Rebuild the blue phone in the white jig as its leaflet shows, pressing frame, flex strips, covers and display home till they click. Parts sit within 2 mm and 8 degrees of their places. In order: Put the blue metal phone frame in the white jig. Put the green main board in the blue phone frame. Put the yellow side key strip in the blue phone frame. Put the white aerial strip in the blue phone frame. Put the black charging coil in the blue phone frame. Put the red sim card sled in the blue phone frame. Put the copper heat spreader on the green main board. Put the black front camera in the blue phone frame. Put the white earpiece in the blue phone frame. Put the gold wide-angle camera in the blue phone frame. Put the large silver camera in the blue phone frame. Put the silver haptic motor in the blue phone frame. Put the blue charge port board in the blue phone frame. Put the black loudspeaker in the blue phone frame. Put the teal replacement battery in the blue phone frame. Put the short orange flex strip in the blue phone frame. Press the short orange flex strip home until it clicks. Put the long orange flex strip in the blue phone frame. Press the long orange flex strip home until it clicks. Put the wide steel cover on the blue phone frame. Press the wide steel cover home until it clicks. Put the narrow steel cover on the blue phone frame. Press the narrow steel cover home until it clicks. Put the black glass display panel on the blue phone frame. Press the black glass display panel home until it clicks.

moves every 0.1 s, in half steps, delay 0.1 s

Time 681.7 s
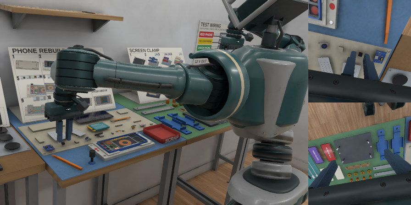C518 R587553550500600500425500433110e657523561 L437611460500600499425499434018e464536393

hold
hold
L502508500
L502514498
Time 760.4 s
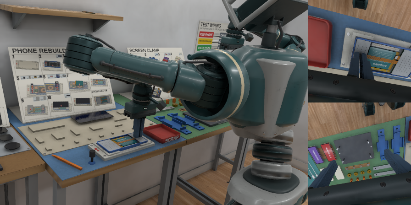C518 R587553549500600500425500433110e657523561 L497611481498600499425498434004e460533422

L500522500
hold
L500522498
hold
hold
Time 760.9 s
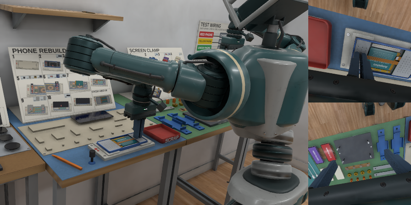C518 R588553549500600500426500433110e657523561 L497612482498600499425498434004e460533422

L500500498e502494502
L498484502498498498540e500486496
L483482517500488500540e500488500
L465488534500474500540e501492510
L446498552500452500540
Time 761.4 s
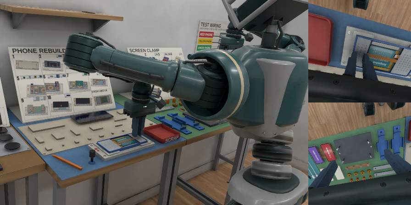C518 R587552549500600500425500433110e657523561 L495609484498600499429498429023e460531423

L431500567500436500540
L425500573502428500540
L424500575502428500540
L422500577500426500534
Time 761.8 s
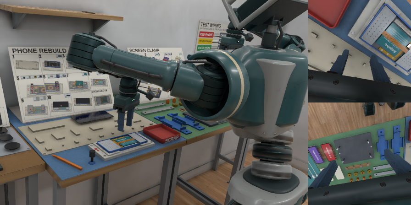C518 R587553549500600500425500433110e657523561 L480609497499600499469499405059e461533430

L422500575500426502500e512504557
L422500575502426502500e515504563
L422500575502428502500
L425502573500428500500
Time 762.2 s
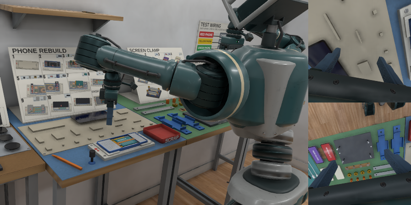C518 R587553549500600500425500433110e657523561 L464609513500600499522499403089e464534443

L429504569500430500500
L446512552502444502500
L466518532502462502500
L483514517502482502500
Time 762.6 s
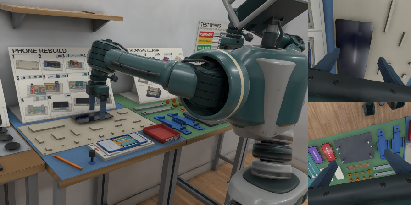C518 R587553550500600500425500433110e657523561 L452611525501600499562498422089e470539456

L494506506500494502500
hold
L500500500
L500502500
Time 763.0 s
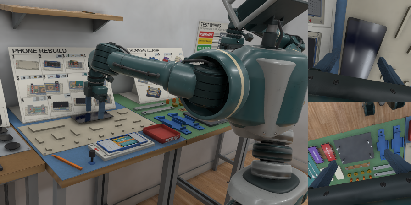C518 R587553549500600500425500433110e657523561 L450612527500600499567499425089e470540457

L500510500
L500516500
L500512500
hold
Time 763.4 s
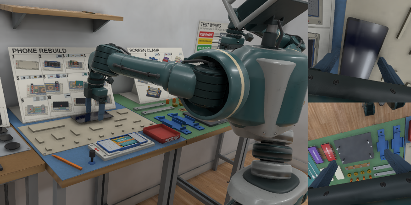C518 R587553549500600500425500433110e657523561 L450614527500600499567499425089e471541457

hold
L500500500500500500488
hold
hold
hold
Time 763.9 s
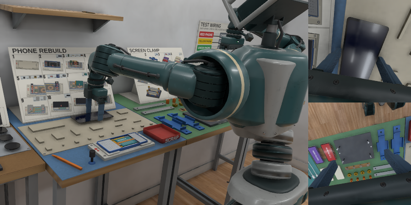C518 R587553549500600500425500433110e657523561 L450614527500600499567499425079e471541457

hold
L500490500500500500497
L502480498
L509474485
L522476468
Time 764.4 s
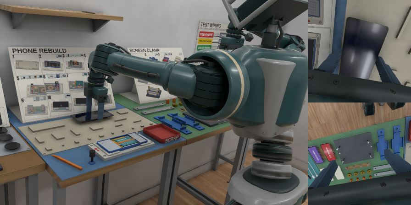C518 R587553550500600500425500433110e657523561 L451611526500600499566499425079e469539455

L538484443
L550494423
L557500412e472474414
L561500410e480474420
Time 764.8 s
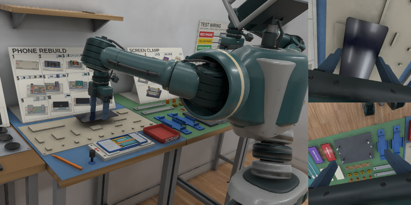C518 R587553549500600500425500433110e657523561 L459609514499600499567500425079e463533439

L561500410
L561500410
L559500412
L559502412
